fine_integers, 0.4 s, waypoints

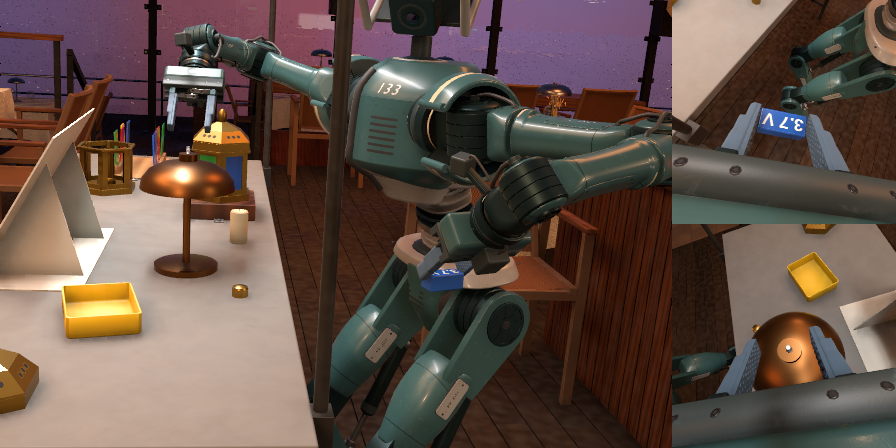R 418 -151 277, 27 67 -69, 93 -37 0, 56. L 232 455 172, 2 -75 -66, -100 -3 1, 51. Base. Camera 816 1340 485, -42 -88 -24, -91 41 6
41790,-15090,27693,-21041,-14244,-9002,5588,23155,45508,17212,17497,-16944,7767,5076,0,0,0

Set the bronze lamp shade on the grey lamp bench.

41995,-14529,23026,-21037,-14255,-9003,5588,23156,45515,17223,17496,-16942,7770,4077,-5,24,-1
